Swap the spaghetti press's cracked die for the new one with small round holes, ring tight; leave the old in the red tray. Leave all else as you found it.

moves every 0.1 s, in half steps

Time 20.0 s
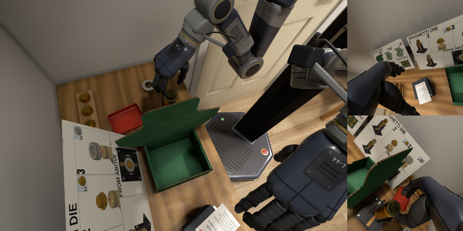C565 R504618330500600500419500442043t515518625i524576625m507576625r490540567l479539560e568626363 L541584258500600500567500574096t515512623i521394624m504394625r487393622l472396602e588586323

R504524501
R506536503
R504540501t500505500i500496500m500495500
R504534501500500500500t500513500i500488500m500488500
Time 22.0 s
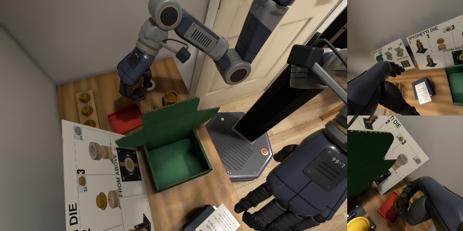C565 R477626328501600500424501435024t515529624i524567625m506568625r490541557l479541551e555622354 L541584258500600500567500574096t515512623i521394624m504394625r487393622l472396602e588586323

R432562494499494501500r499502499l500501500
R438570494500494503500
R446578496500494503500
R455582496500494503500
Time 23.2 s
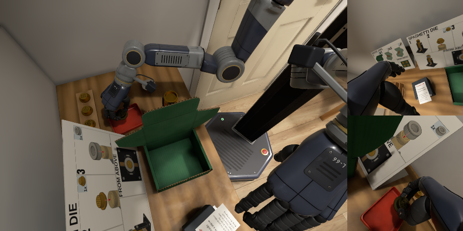C565 R459659327500600500431500428024t515529624i523567625m505568625r490543556l478542551e550621355 L542584258500600500567500574096t515512623i521394624m504394625r487393622l472396602e588586323

R503498500
R504506501
R506520503499500501500
R504536504496500502500
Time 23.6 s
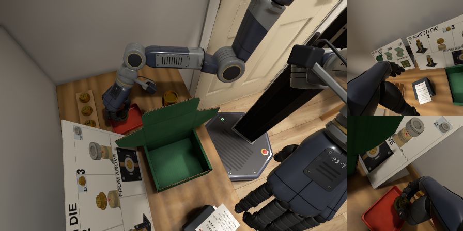C565 R459663327500600499431499428024t515529624i523567625m505568625r490543556l478542551e551621355 L541584258500600500567500574096t515512623i521394624m504394625r487393622l472396602e588586323

R503548506
R503544503
R504532501t501521493i499489497m500489496
R503520500t500507498i500496499m500496499
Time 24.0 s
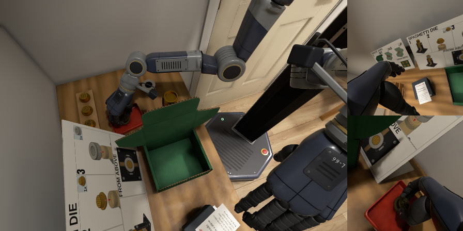C565 R459672328500600498431499428024t515528624i524567625m505568625r490543556l478542551e552622356 L541584258500600500567500574096t515512623i521394624m504394625r487393622l472396602e588586323

R503512500t500499500i500501500m500501500
R503506500t500498500i500502500m500502500
Rt500498500i499504500m500504500
Rt500497500i500505500m500504500
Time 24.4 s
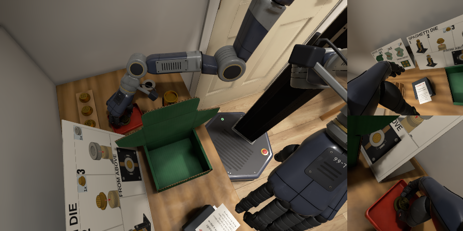C565 R459673328499600498431498428030t514525624i523570625m505570625r490543556l478542551e552622356 L542583258500600500567500574096t515512623i521394624m504394625r487393622l472396602e588586323

R503500500t500492500i500506500m500507500r500500503l501498502
Rt500494500i500503500m501508500r500499504l500499503
Ri500501500m501508501r500498507l501498506
R503492500m501502501r500499504
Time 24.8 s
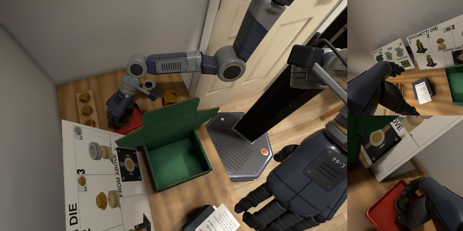C565 R459674328500600498431498428042t514519624i524574625m506578625r490541561l478540556e552622357 L541584258500600500567500574096t515512623i521394624m504394625r487393622l472396602e588586323

R503480500500502500500t501500500m500497500r500501503l500500503
R497466500500506500500t501498500i500502500m500497500r500500502l500500502
R486456503500512500500r500500502l500500502
R463454507500520500500l501499502
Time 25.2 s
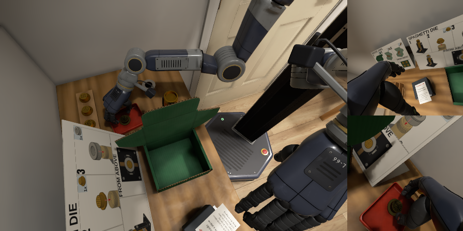C565 R456666328499600498426498433043t515518624i524576625m506576625r490541564l478540559e551621356 L542583258500600500567500574096t515512623i521394624m504394625r487393622l472396602e588586323

R433462513501528499500r500499501e449472469
R410472517501534499500r500499501
R402482517500534500500
R402490520501534501500r500500501
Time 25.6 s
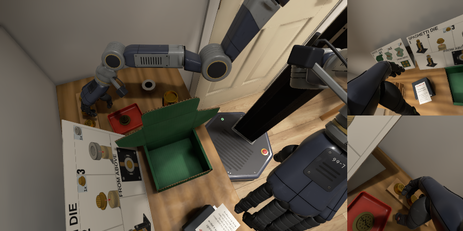C565 R436661332501600499411500454043t515518624i524576625m506576625r490540565l479539559e537613350 L541584258500600500567500574096t515512623i521394624m504394625r487393622l472396602e588586323

R406492519503534500500
R418494517501530501500
R442496512503520503500
R469498507503512503500
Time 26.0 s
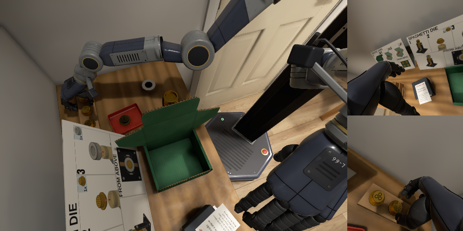C565 R420661335501600500404501471043t515518624i524576625m506576625r490541566l479539559e522602350 L541584258500600500567500574096t515512623i521394624m504394625r487393622l472396602e588586323

R489496503
hold
hold
hold
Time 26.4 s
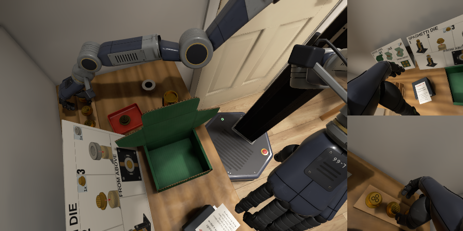C565 R419661336500600500404500472043t515518624i524576625m506576625r490541566l479539559e520600351 L542584258500600500567500574096t515512623i521394624m504394625r487393622l472396602e588586323

R506512503
R509526505
R509536505
R507542504t500504500i500496500m500496500
